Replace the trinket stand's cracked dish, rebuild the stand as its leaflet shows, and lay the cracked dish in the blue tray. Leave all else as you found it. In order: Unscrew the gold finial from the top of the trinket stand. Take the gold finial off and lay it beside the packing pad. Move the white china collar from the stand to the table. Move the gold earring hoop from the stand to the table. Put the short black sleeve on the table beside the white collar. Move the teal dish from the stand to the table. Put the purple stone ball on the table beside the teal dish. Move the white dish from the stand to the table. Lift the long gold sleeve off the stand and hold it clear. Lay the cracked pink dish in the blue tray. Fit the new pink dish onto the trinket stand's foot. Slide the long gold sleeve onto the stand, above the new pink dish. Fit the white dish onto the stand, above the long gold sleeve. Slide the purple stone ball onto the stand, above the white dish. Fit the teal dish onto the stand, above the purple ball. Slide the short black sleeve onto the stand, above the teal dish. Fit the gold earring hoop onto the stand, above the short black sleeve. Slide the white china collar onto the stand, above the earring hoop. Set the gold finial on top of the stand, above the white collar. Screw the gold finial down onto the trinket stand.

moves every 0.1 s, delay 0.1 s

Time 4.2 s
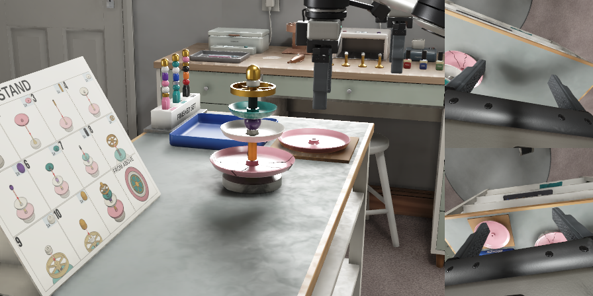C517 R585564591500600500480500402110e631521644 L539565523500600500480500402110e568520457

hold
B505500500
B518500500
B532500500
B537500500
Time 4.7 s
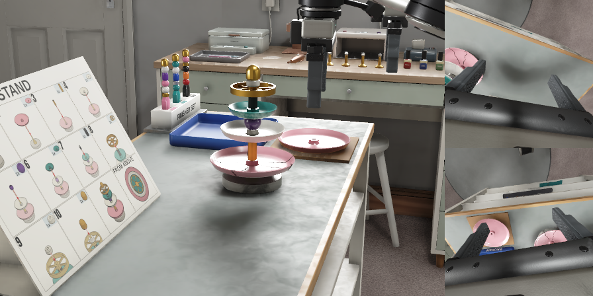C517 R581564591500600500480500402110e629521645 L535564524499600500480500402110e565520458

B530500500
B514500500
hold
hold
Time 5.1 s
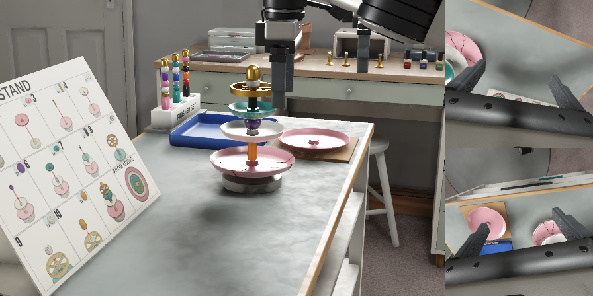C517 R569564594500600500480500402110e616521647 L524565526500600500480500402110e553520461

hold
hold
hold
hold
R494499499500506500460 L495499501503491501460
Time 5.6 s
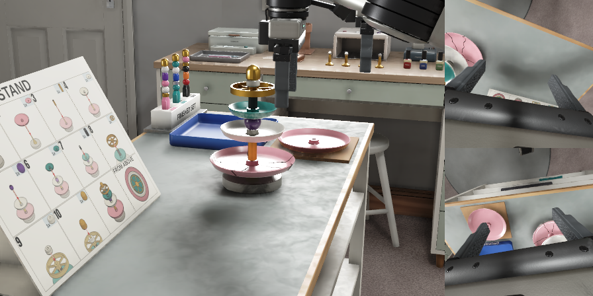C517 R571564593500600500480500402110e617521647 L525565526500600500480500402110e554520460

R488498497500514500460 L490497503507480503460
R486498496500524500460 L488496504512469504460
R485498496500533500475 L488495505516461503477
R482497496500540500500e490489490 L487495506518457501500
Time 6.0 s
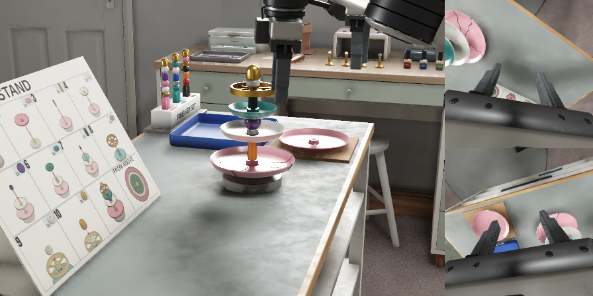C517 R566563592500600500461500408068e614520645 L522564527495599509507510401062e554520457

R479496495500543500500e488487487 L486495506519457499500
R477496494500544500500e487487486 L484494505521458497500
R475496494500544500500e486489485 L482493505522459495500
R475496494500544501500e486489484 L482493506523460492500
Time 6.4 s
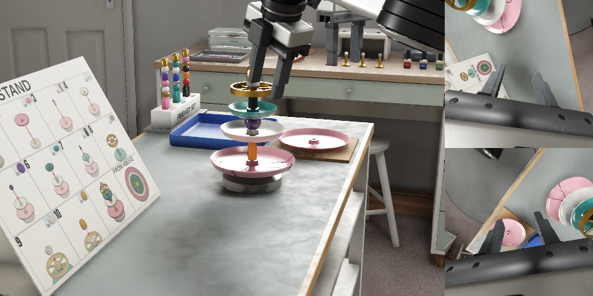C517 R558562590501600500414501448052e609515640 L515561529483594530563534431048e556521449

R475496494500544501500e486490483 L483493506525461490500
R475495494500544500500e486490482 L485493505526463488500
R475495494500544500500e486490481 L487494504527464486500
R475496494500544501500 L490494504528466484500
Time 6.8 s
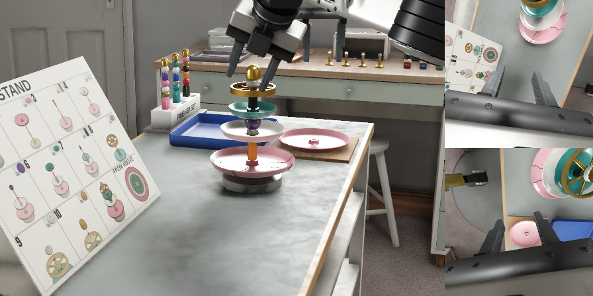C517 R547560588501600500401501512052e603510633 L508558532472582550593537491048e558524442

R476496494500544501500 L492494504528469483500e507506484
R475496494500544500500 L493495503523476485500
R475496494500544500500 L494496502516484489500
R476497495500544500500 L496499501508492495500
